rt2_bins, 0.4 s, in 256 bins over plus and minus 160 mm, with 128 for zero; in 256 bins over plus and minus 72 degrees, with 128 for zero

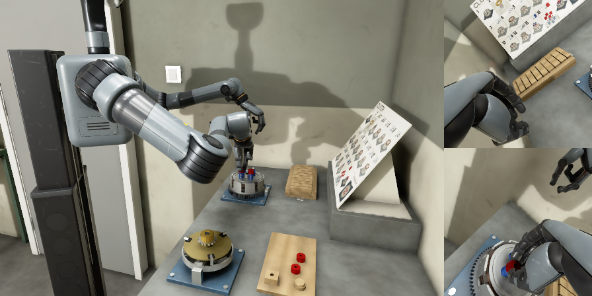R 500 39 121, 0 0 -100, 49 87 -1, 12, tips 17 34 122, 25 63 124, 6 62 124, -13 41 58. L 625 255 204, 0 1 -100, -86 51 0, 13, tips 17 -32 124, 25 -62 124, 6 -61 124, -13 -40 66. Base. Camera 194 -963 524, 22 93 -30, 97 -23 -1

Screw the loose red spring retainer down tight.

0 128 130 128 128 128 39 254 128 127 129 128 128 128 128 128 128 128 129 127 128 128 128 128 128 128 221 128 128 128 128 128 128 128 128 128 128 128 128 128 128 128
